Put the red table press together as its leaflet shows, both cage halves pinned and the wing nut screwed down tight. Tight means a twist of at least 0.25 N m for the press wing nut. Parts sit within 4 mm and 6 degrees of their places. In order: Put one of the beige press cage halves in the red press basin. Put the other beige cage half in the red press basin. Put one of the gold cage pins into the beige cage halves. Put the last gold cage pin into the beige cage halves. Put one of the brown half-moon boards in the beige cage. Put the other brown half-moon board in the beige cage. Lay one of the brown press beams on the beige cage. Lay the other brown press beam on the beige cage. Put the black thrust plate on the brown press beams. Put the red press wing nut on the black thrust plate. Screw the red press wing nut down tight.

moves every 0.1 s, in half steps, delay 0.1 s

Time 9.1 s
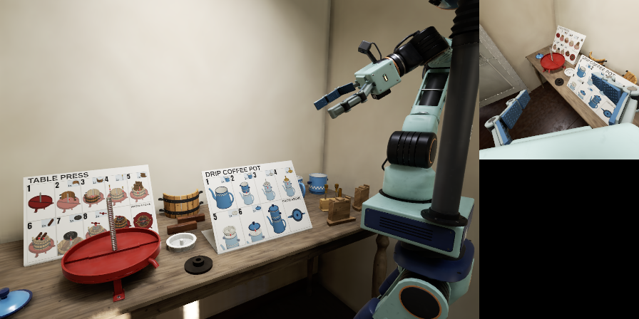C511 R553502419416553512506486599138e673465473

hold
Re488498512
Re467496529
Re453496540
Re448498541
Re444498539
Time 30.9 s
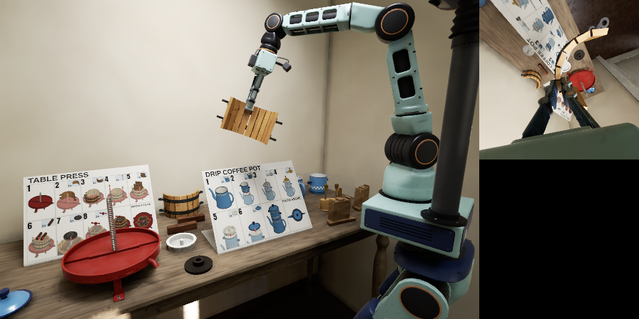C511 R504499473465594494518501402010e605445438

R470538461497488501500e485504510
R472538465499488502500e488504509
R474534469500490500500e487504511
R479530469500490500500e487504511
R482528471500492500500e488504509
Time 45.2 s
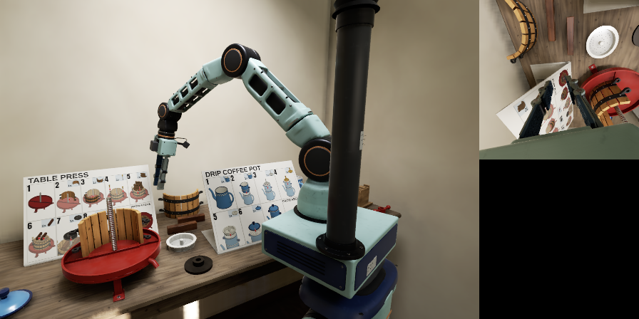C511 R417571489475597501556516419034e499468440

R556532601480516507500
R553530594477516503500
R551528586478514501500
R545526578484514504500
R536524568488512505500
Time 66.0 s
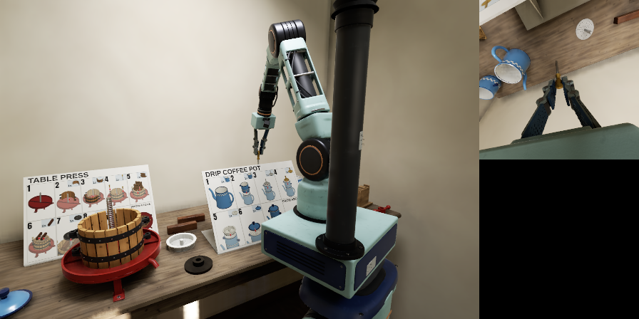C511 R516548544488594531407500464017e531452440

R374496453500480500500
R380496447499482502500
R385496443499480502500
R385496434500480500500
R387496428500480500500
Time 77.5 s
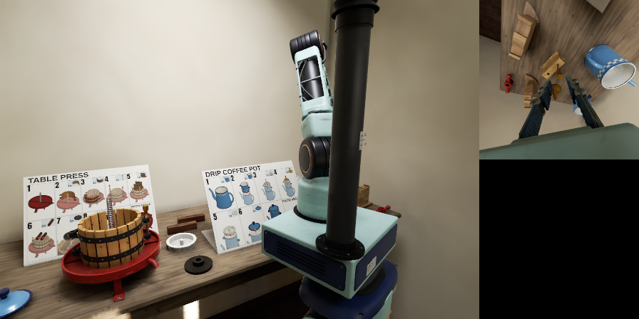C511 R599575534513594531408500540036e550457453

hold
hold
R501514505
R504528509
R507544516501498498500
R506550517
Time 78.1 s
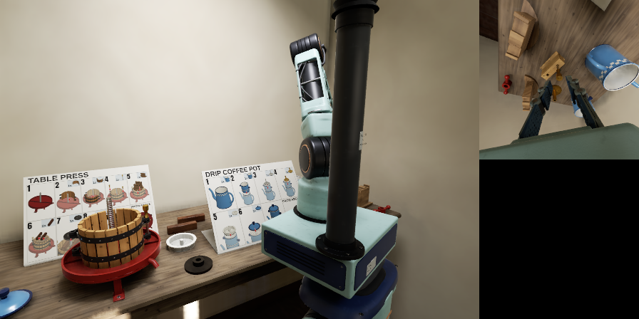C511 R599579535513594531408500540036e551458456

R505548515
R506538513
R504526509
R502514504
hold
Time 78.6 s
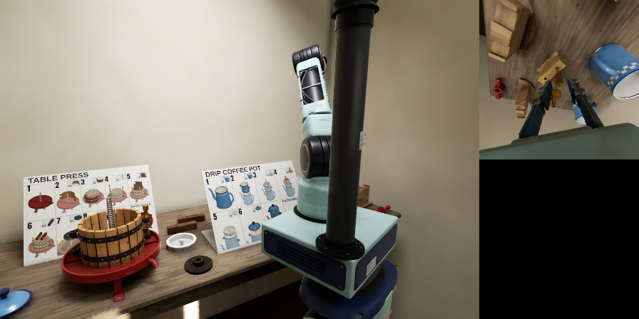C511 R601589539513594531408500539036e554464463

R500500500
hold
R500500500500500500464
hold
hold
hold
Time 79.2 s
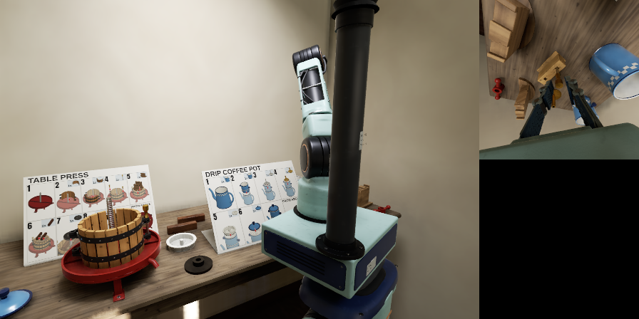C511 R601590539513594531408500539025e555465463

hold
hold
R500496500
R500488500
R500474500
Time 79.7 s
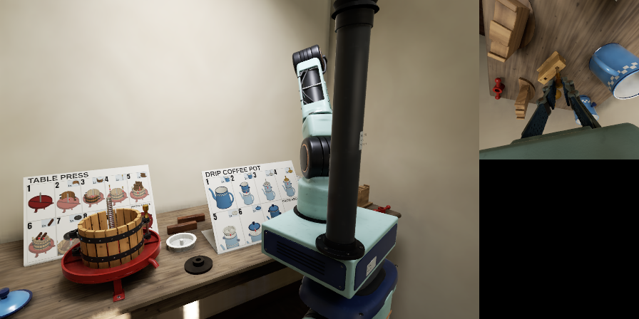C511 R601589539513594531408500539017e554465463

R500462500
R498450499
R500442500
R502442501
R499452502
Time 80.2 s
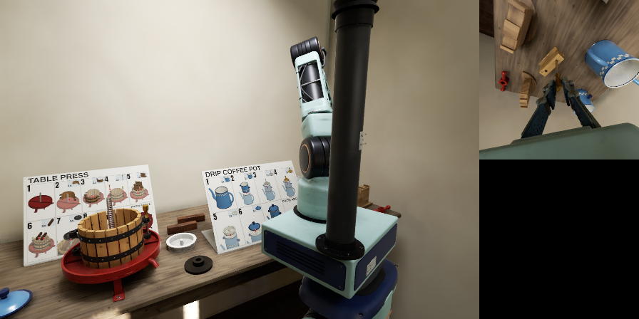C511 R601576539513594531408500539017e552460458

R500470500
R500486500
hold
hold
hold
R489488507500496500500
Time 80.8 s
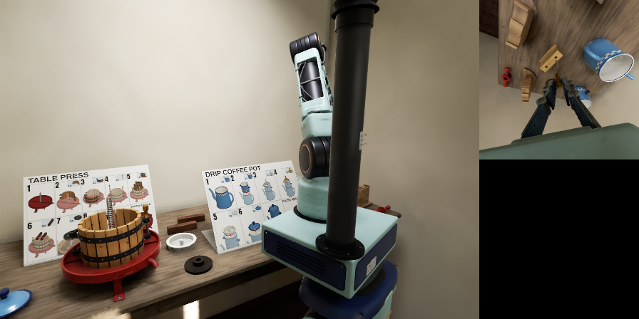C511 R601571539513594531408500539017e551458455

R474472517500490500500
R449450528500484500500
R425434532500478500500
R396432534500472500500
R373446529500468500500
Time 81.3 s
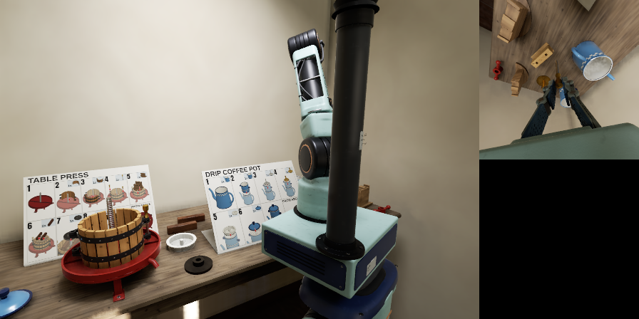C511 R590561544510594532404500528017e548456451

R363464523500468500500e464492479
R358476516500470500500e464494483
R361482506499472502500e469494482
R360484501501474503500
R361484492499474502500
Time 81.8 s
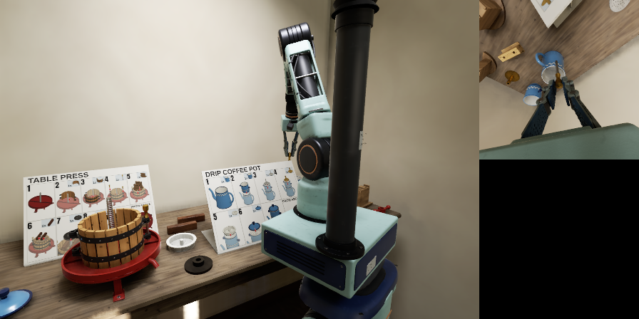C511 R550550549500594534400501497017e537453444

R363482484500476500500
R362482474500478500500
R355482463502478501500
R358484458502478501500
R364484454499478502500
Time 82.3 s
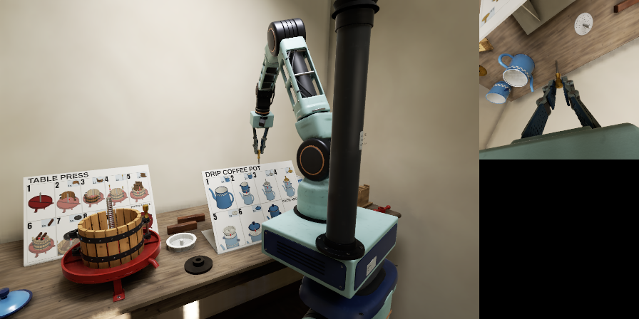C511 R511546542493594533403501476017e529451436

R370484453499478502500
R370482449499478502500
R378482439500480500500
R379482430500480500500
R382484421500480500500
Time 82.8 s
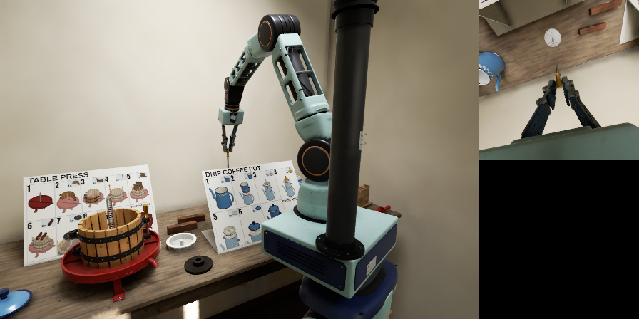C511 R479542529487594531409501459017e525451431

R382482414499480502500
R390482411499480502500
R399484408499478502500
R407486403499478502500
R410484398500478500500
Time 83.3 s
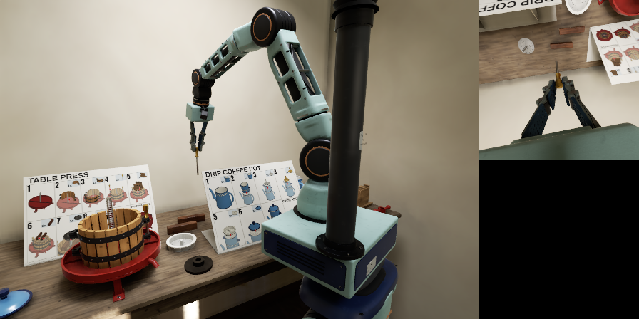C511 R449537506481594528419501442017e520450424

R415484392500478500500
R421482386500476500500
R427482380499474502500
R429482372497470501500e492498467
R434482368498470499500
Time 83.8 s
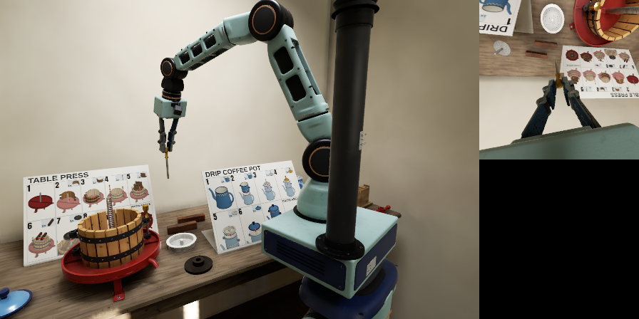C511 R426533476475594523433501426017e518449416

R439484371500468500500
R449484374500466500500
R453484375499464502500
R442486382499464502500
R426494393498464499500
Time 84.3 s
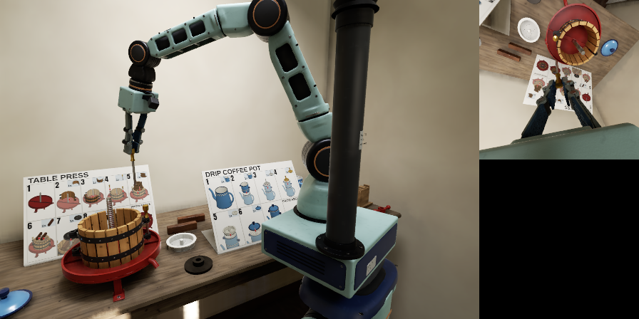C511 R409528436469594514463501407017e514450408

R405516413498466499500
R391540426499468502500
R398566440499474502500
R420578455499480502500
R447566471500488504500
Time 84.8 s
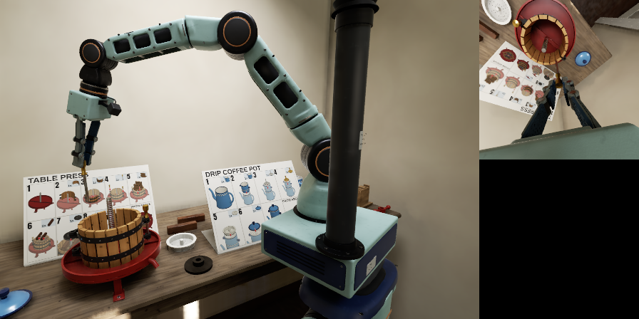C511 R385535416468595505489501401017e495461407

R467544485500492504500
R487520495
hold
hold
hold
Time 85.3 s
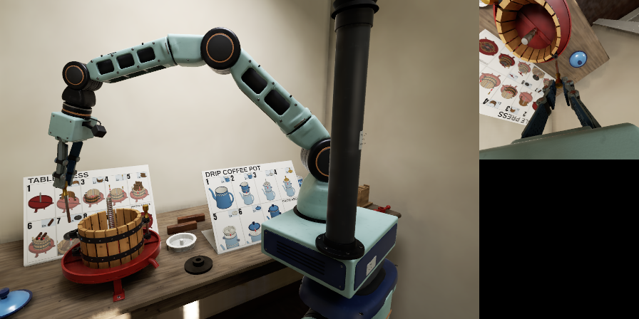C511 R377546412466594502496501400017e488468407

hold
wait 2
R502502501
R504506500
R507508500
R504508500
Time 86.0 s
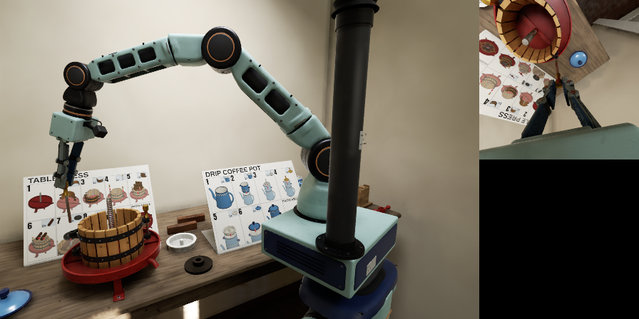C511 R378546412466594502495501400017e488468407

R503508499
R502510501
R500510500
R500510500
R500512500
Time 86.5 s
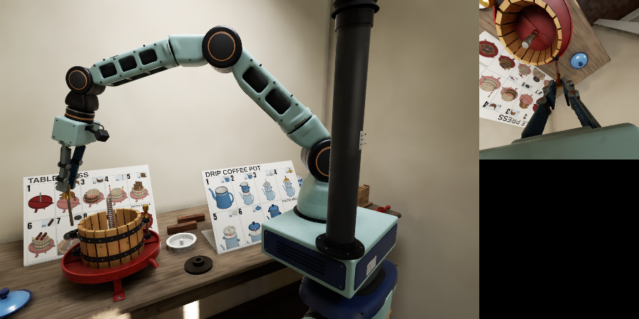C511 R378549412466594502495501400017e489467407

R500512500
R500510500
R500510500
R500510500
R500510500
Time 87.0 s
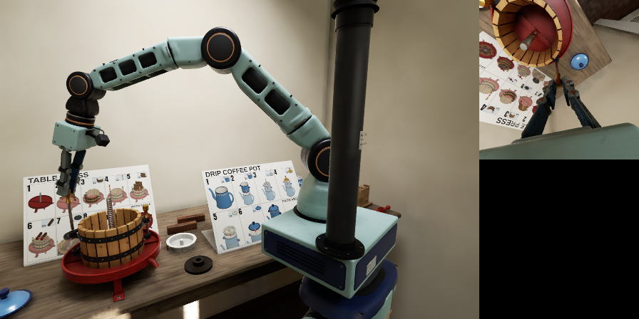C511 R378552412466594502495501400017e488468407

R500510500
R501510498
R500508500
R500502500
hold
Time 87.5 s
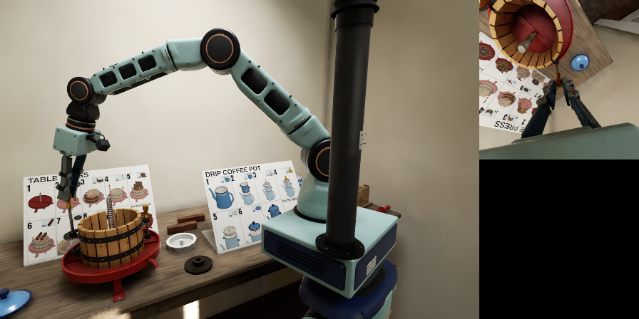C511 R378555412466594502495501400017e488468407

hold
hold
R500512500
R500526500
R500536500
R502538501
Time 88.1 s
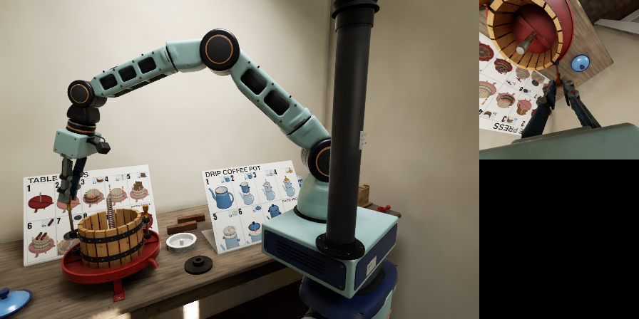C511 R378557412466594502495500400017e487469407

R502538501
R500534500
R500530500
R500528500
R502528501
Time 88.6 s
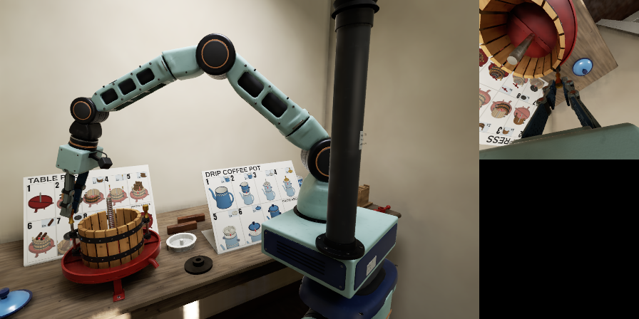C511 R378567412466594502495500400017e485471407

R502526501
R502518501
R500510500
hold
hold
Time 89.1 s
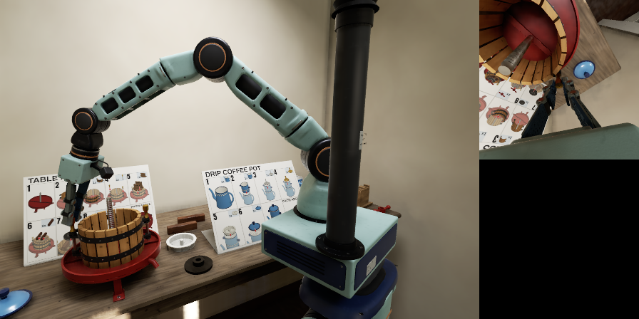C511 R378573412466594502495501400017e483473407

R500502500500500500519
hold
hold
R500500500
hold
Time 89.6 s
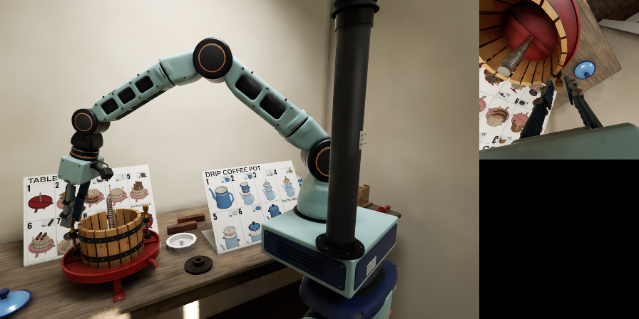C511 R378573412466594502495501400034e483473407

hold
R500498500
R502494501
R504488500
R510474499
R516458500500500500504
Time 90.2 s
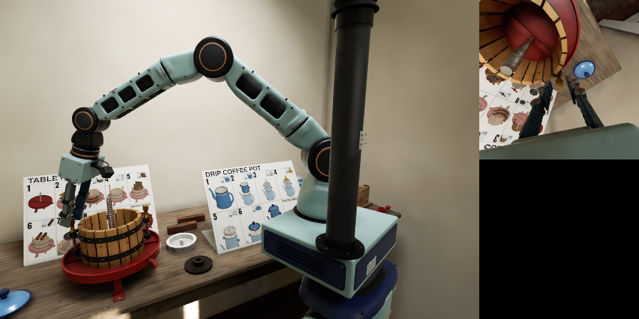C511 R379572412466594502495501400036e484472408

R532442505500502500500
R549432515
R568438531500506500500
R580456545498508499500
R585476564499510497500
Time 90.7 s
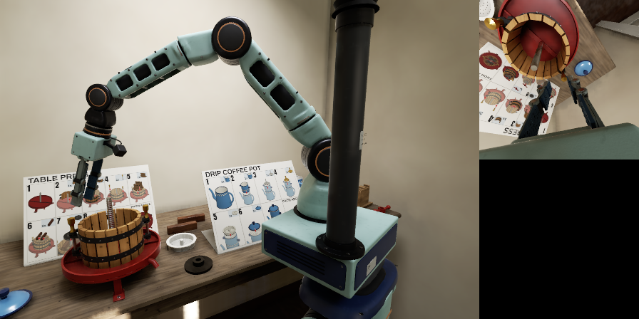C511 R392556417465594503492500400040e501458409

R583492579501512498500
R570502597500514500500
R556506610498514499500
R547510621499514497500
R542512621501512498500
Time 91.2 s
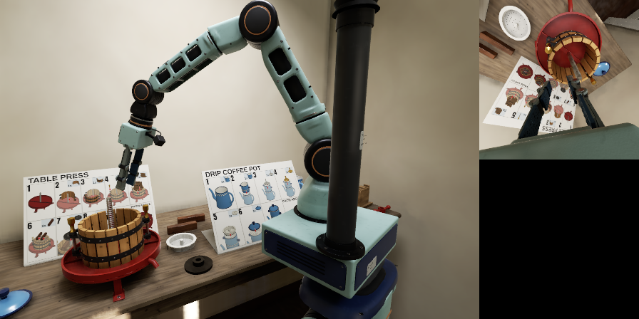C511 R410554439465594506482500402040e511452414

R546510615501512498500e506502529
R550510616500510500500e508502530
R556510610500508500500
R566510609500508500500
R572508603500508500500
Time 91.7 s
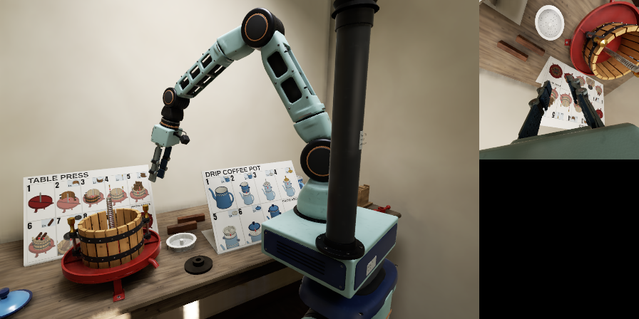C511 R425557474467594510471500404040e515452426

R574508599502508501500
R574510599503508499500
R575510598501508498500
R578510595500508500500
R583510591500508500500
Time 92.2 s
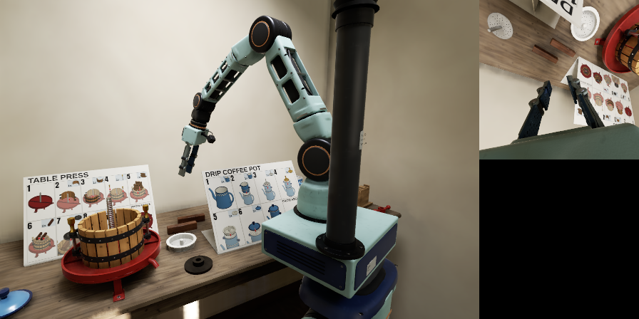C511 R444560499467594512465500406040e520453434

R591508586500508500500
R595510579500506500500
R604510576501506498500
R605510569500506500500
R613510569502506501500
